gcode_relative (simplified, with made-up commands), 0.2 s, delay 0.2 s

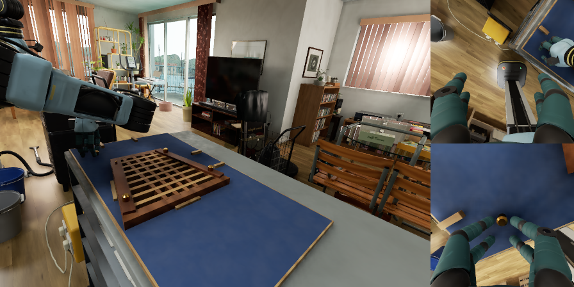R 427 -53 28, 0 0 -100, -88 -48 0, 24, tips 19 -20 131, 19 20 131, -19 20 131, -19 -20 131. L 385 144 263, 0 0 -100, 0 -100 0, 112, tips 19 66 131, 19 -66 131, -19 -66 131, -19 66 131. Base. Camera -172 -666 372, 91 21 -35, 25 -97 8

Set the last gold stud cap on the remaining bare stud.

T1 G91 G1 X0.0 Y0.0 Z0.0 A0.0 B0.0 C0.0 S13.3
T1 M100 (thumb) 0.0 1.0 0.0
